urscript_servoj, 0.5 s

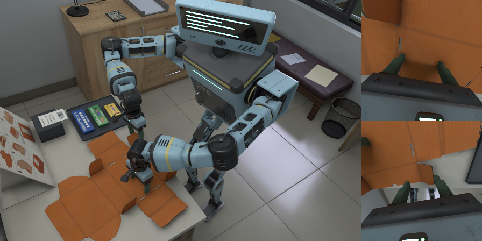R joints 114 38 -98 113 88 -77 75, 440 -127 71, -1 10 -99, 0 -99 -10, 62. L joints 114 12 -108 73 94 -72 61, 560 54 15, 1 0 -100, 1 -100 0, 83. Torso joints 418. Base. Camera 955 611 1081, -52 -48 -71, -73 68 8
servoj([1.9847, 0.6655, -1.7064, 1.9724, 1.5281, -1.3443, 1.3115]) # right
rq_move(112) # right
servoj([1.9898, 0.2103, -1.8889, 1.2719, 1.6393, -1.2521, 1.0606]) # left
rq_move(62) # left
set_torso([0.418])
set_base([0.000, 0.000, 0.0000])

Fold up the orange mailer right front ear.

servoj([1.9018, 0.6183, -1.6439, 1.9340, 1.5386, -1.1393, 1.3028]) # right
rq_move(116) # right
servoj([1.9621, 0.1921, -1.9031, 1.2409, 1.6270, -1.2326, 1.0547]) # left
rq_move(60) # left
set_torso([0.417])
set_base([0.000, 0.000, 0.0004])
